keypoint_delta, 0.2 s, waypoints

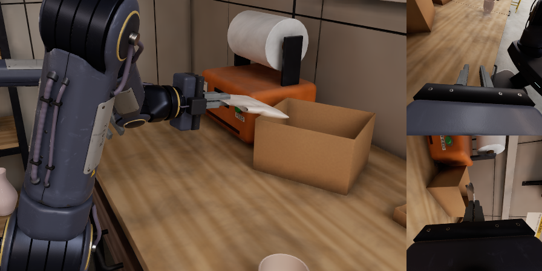R 42 286 861, 81 14 57, 11 -99 9, 2. L -227 406 967, 59 53 -61, -72 0 -70, 25. Camera 1383, 0 40 92, 100 0 0

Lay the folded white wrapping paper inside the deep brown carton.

R623456529461542524464552529 L500500500500500500500500500
